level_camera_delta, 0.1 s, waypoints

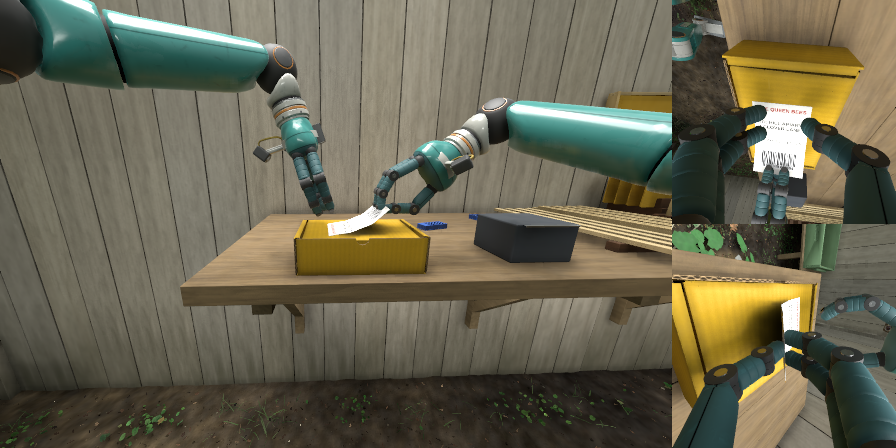R 88 63 405, -80 60 -4, -60 -79 -10, 0, tips 0 -7 145, 12 7 146, -12 6 147. L -24 62 408, 33 94 -7, -3 9 100, 33, tips 0 25 145, 12 -25 146, -12 -24 146. Base. Head 3 14. Camera 172, 0 24 97, 100 0 0

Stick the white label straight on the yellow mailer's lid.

R504510500500500491500t500507497i500495498m500494497 L514502500500500500501t500500500i500499500m500500500 B500500500 E502500
